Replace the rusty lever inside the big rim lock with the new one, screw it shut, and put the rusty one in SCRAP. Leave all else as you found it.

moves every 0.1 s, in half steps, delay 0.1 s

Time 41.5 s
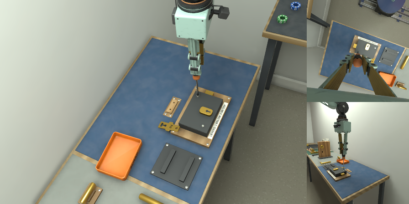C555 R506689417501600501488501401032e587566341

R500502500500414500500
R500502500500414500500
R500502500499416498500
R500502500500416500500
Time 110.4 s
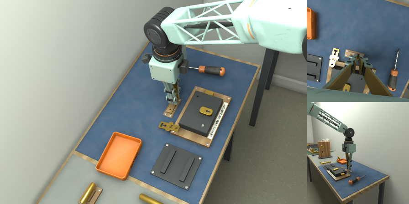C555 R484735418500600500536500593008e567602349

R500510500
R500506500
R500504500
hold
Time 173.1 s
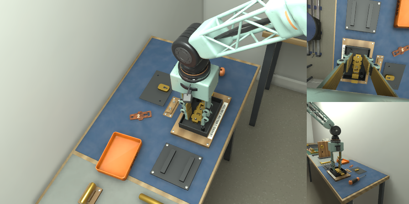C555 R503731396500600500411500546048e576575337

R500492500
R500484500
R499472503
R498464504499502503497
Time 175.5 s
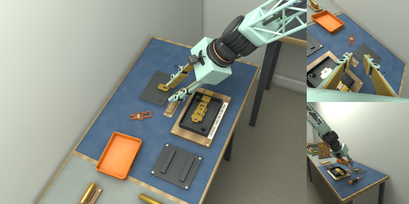C555 R485727421437577511496482598045e591574354

R482506527494528520500
R480508528493530522500
R480508528494530523500
R481510529494530523500
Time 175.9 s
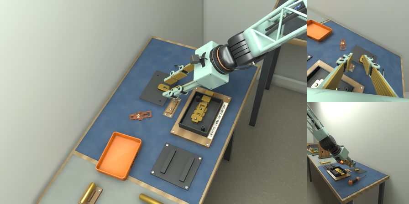C555 R481728427429568521518488598045e589578355

R481506529495532525500
R481506529495530522500
R485508524498526518500
R489504517499518513500
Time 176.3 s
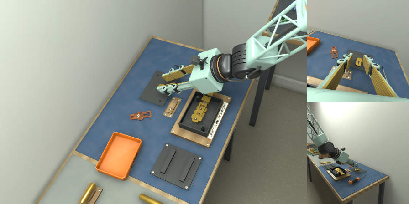C555 R478730433425558533539497592045e586584356

R491502508498512508500
R495502503499506506500
hold
hold
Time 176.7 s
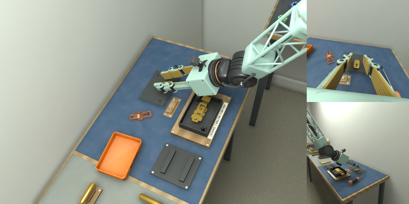C555 R476730435425554538545500589045e584585356

hold
R500500500
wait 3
R498508501
R494514502
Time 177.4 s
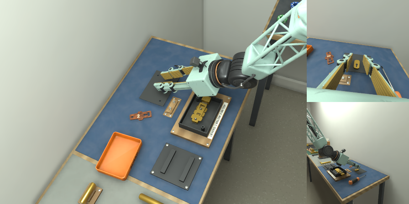C555 R476730435425554538545500589045e584586356

R494526502
R494528502500502500500
R497524502
R498514501
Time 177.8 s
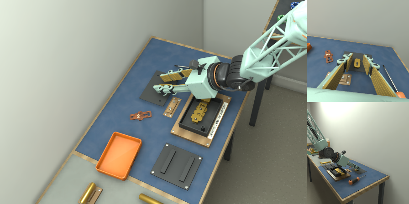C555 R475735435425554539546500589045e582590357

hold
R500502500
R500502500500500500460
R500500500500500500460
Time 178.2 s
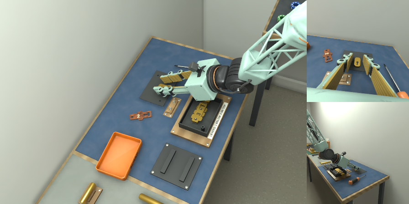C555 R475736435425554539546500589045e582591357

R500500500500500500460
R500500500500500500460
R500500500
hold
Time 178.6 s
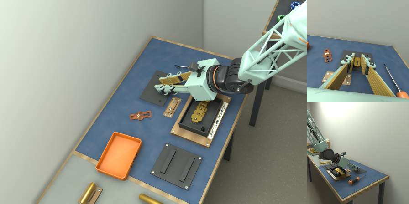C555 R475736435425554539546500589026e582591357

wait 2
R500496500
R500490500
R502478499
R506468494
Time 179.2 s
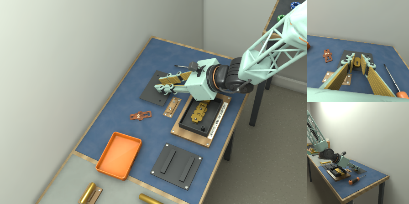C555 R475735435425554539546500589025e582589357

R518464483
R532462469
R554464450
R568472436
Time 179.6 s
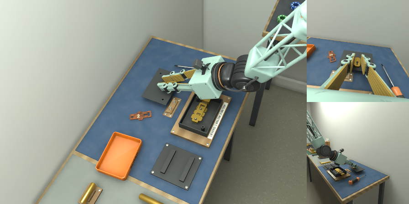C555 R481728429425554539547500588025e586580353

R577478428500498500500
R579480424
R583480422
R583480422
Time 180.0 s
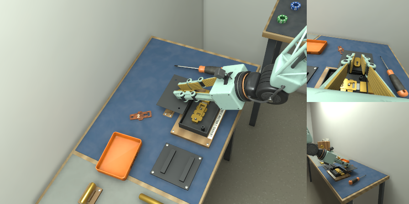C555 R498723413425553540547499588025e591569348

R574486430
R561496440
R544506457
R529512471
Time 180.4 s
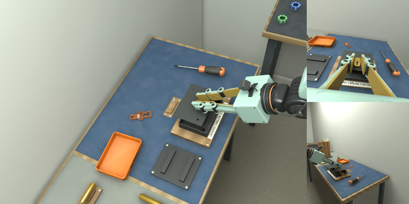C555 R511722401425553539546500589025e595563345

R513514487
R504512495
hold
hold
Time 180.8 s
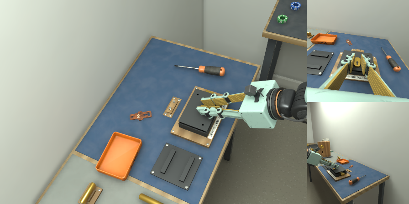C555 R512724399425554539546500589025e595564346

hold
hold
hold
R502500499
R502502499
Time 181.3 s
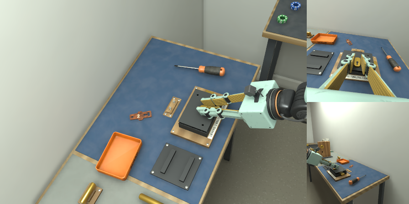C555 R512724399425554539546500589025e595564346

R502504499
R500506500
R500508500
R500508500
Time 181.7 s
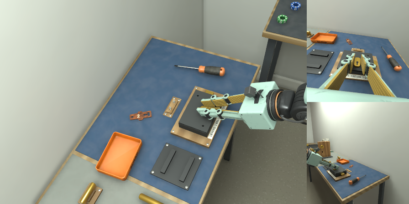C555 R512726399425554539546500589025e594566347

R502504499
R502502499
hold
hold
R500502500500500500518
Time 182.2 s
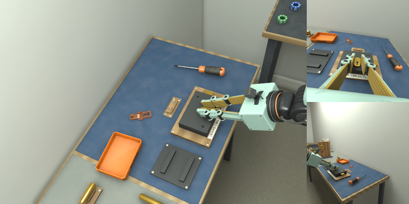C555 R512727399425553539546500589025e593566348

hold
hold
hold
hold
hold
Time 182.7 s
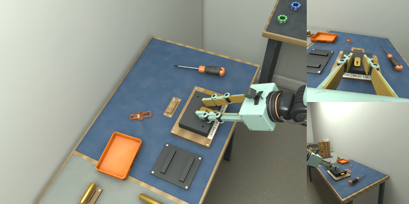C555 R512727399425553539546500589044e593567348

R499496498
R500490500
R500476500499500498500
R497464502499500496500
R489460502496500491476
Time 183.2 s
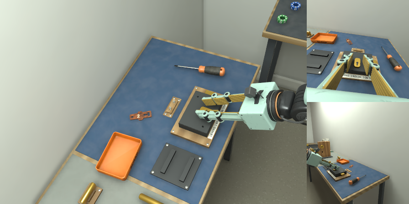C555 R512724399425554539546500589044e595562345

R480474506492498484500
R469488511489496476500
R461504514486496468500
R461512514487498466500
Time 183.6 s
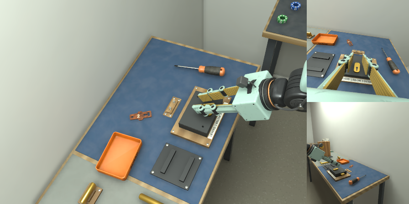C555 R507720401431565534544500590025e597556339

R469510511489498472500
R478506507491500479500
R487504506496500486500
R488506503496500491500
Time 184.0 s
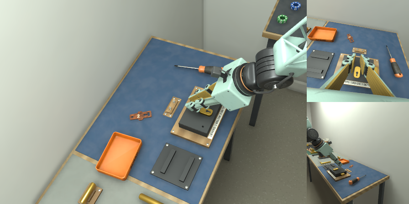C555 R501722403444579527543499590020e594556336

R488506503496498491500
R489504505496498491500
R491504504497500492500
R492502503498500494500
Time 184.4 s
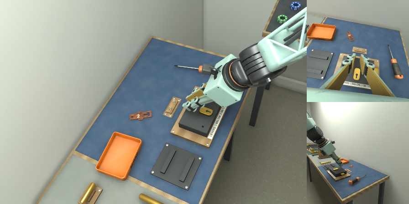C555 R499723404449583524542499591020e593557336

R492502503498500494500
R491500504497500495500
R492502503497500495500
R492504503497500492500
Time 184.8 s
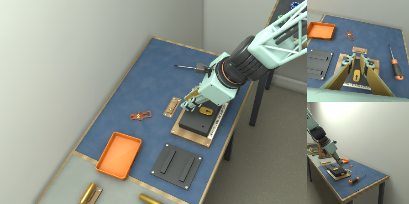C555 R497723404453585523542499591020e591558336

R491502504497498492500
R491502504497498492500
R491504504497500492500
R492506503497500492500
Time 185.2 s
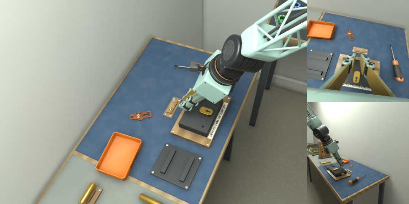C555 R496724405457588520541499591020e589560336

R486506504496500491500
R482508505493498486500
R478508507493498483500
R479510509492498481500
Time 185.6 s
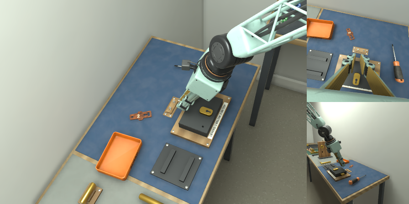C555 R493725406465592516540499592020e585565337

R475512509490498478500
R464514514489498472500
R459520518488498467500
R459522515488496467500
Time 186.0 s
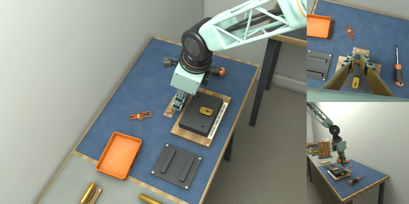C555 R487727409482598508538500592020e575579341

R466524510490496473500
R474526508492498481500
R486528504496500491500
R493528500
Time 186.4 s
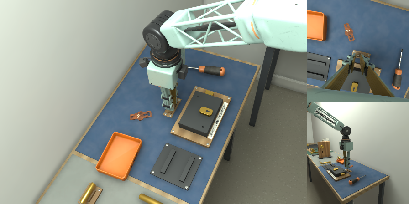C555 R481732411500600500536500593020e565599345

R496524498500500500500
R499516498
R498510501
R500502500
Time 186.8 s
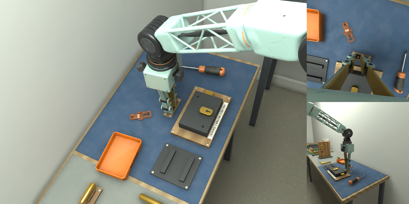C555 R480736411501600500537500593020e564602346

hold
hold
R500500500501500502480
hold
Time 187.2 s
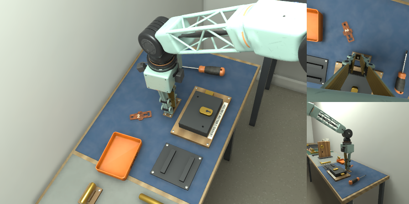C555 R480736411500600500537500593020e564601345

hold
hold
hold
hold
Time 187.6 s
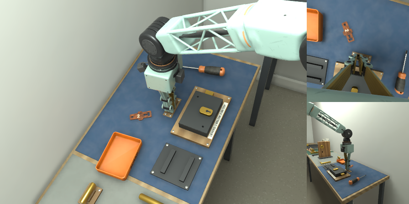C555 R480737411500600500537500593008e564601345

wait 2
R500496500
R500492500
R500490500
R500490500
R500484500
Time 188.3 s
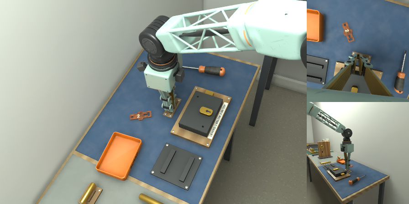C555 R480735411500600500537500593008e565600345

R500476500
R501470497
R506470494499500498500
R520470482
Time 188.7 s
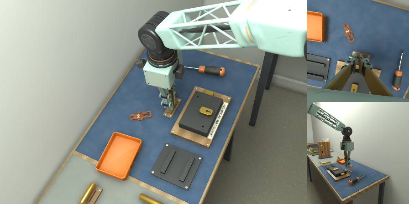C555 R480730411500600500537500593008e566596344

R537472469
R557474448
R571478434
R581480427
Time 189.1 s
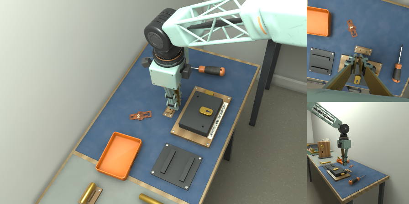C555 R489725403499600501537499593008e572580338

R581482427
R573490436
R556498451
R535512470
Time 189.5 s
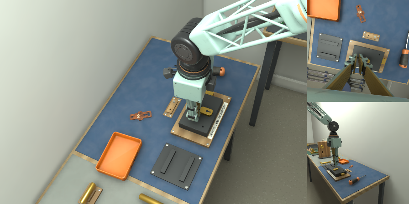C555 R504722389498600502537499593008e580564330

R519516485
R507518496
R500512500
R498506501
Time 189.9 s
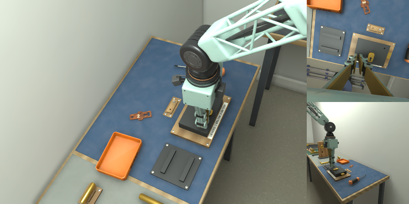C555 R508725386500600500537500593008e580565331

hold
hold
hold
hold
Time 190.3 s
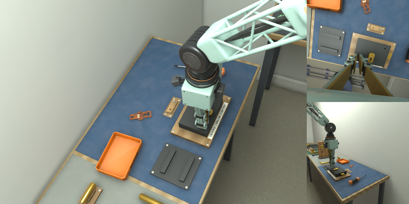C555 R508725386500600500537500593008e580565331

R500502500
R500504500
R500506500
R500508500
R500510500
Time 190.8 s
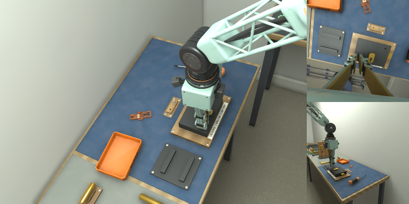C555 R508726386500600500537500593008e579566331

R500512500
R500508500
R500504500
R500500500
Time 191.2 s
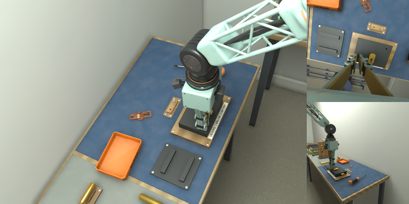C555 R508728386500600500537500593008e579567332

hold
hold
R500500500500500500512
hold
hold
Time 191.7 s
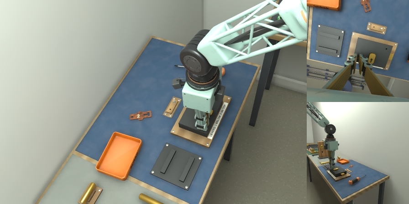C555 R508728386500600500537500593011e579566332

hold
R500498500
R500492500
R496482505
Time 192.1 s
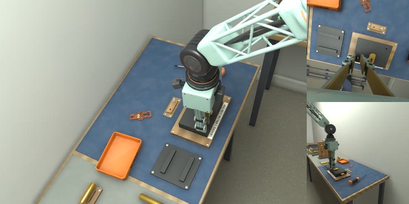C555 R508728386500600500537500593020e579566331

R491476511
R480478528
R466486544
R451498563
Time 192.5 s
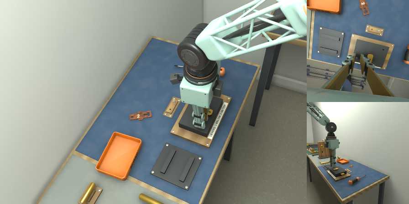C555 R505723390500600500537500593020e579568333

R441512577
R435524586
R433528587
R441528577
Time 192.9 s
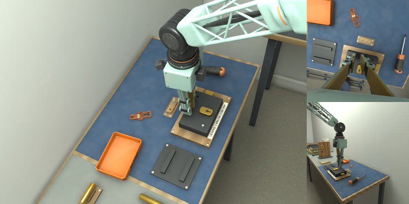C555 R493726405502600499537501593020e571586343

R452528565
R466532546
R479532526
R491532511
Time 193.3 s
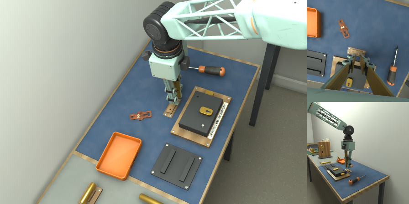C555 R485731418502600498537501593020e567602349

R495524503
R500520500
R499514498
hold
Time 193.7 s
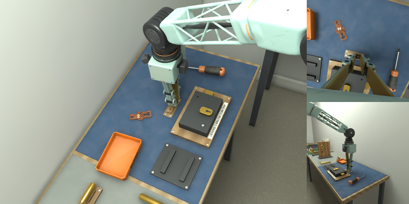C555 R484736418501600500537500593020e566603350

hold
hold
hold
R500502500500500500480
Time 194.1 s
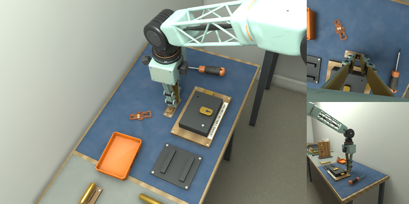C555 R484736418500600500537500593020e566603349

hold
hold
hold
hold
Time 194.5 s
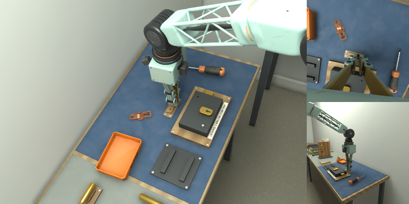C555 R484737418500600500537500593008e566603349

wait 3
R500496500
R500492500
R500488500
R504488499
R519480500
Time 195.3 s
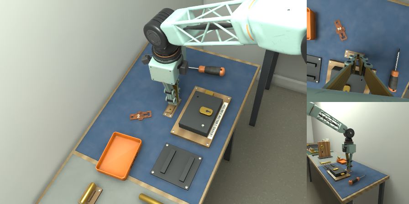C555 R484735418500600500537500593008e567602349

R536468500
R561452498
R582450497
R583456496
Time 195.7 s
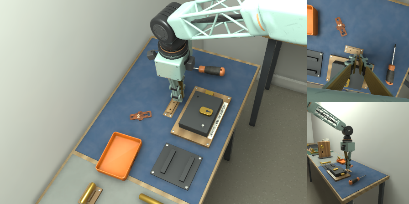C555 R493728418499600501537499593008e575587348

R570470497
R544494497
R523510499
R507516500
